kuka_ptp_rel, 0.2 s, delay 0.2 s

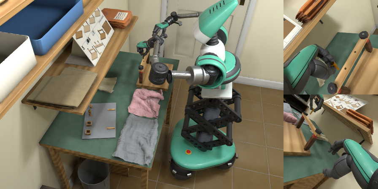R joints 74 96 -78 91 165 -55 -92, 478 -415 163, 31 40 -86, 52 69 51, 52, tips 15 13 124, 24 81 125, 6 81 125, -10 40 66, -22 39 60. L joints 111 31 -91 114 59 -64 63, 507 -56 235, 16 -9 -98, -86 49 -18, 5, tips 15 -35 124, 25 -60 127, 6 -51 124, -10 -43 56, -21 -40 52. Torso joints 198. Base. Camera 133 1469 1286, 18 -72 -67, -97 -25 0

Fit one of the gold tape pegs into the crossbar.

R: PTP_REL {A1 -0.02, A2 -0.06, A3 -0.02, A4 -0.05, A5 -0.01, A6 0.01, A7 -0.01}
R: GRIP(52.4)
L: PTP_REL {A1 -0.51, A2 -4.45, A3 -0.52, A4 -3.21, A5 -1.21, A6 0.12, A7 1.28}
L: GRIP(0.0)
